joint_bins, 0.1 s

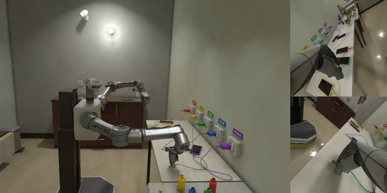R joints 69 73 -61 66 127 -89 -84, 643 -483 27, 1 -2 -100, -3 100 -2, 0, tips 18 43 122, 20 59 123, 7 47 76, -11 44 68. L joints 79 100 -59 113 131 -62 -29, 540 371 204, 4 -8 -100, -50 86 -9, 0, tips 18 -41 122, 19 -61 124, 7 -47 80, -11 -44 72. Torso joints 515. Base. Camera 341 -1591 690, 10 98 -19, 99 -9 4

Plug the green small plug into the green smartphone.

128 128 128 128 128 128 128 1 128 128 128 128 128 128 128 128 128 128 128 128 128 128 128 128 128 128 128 0 128 128 128 128 128 128 128 128 128 128 128 128 128 128 128 128
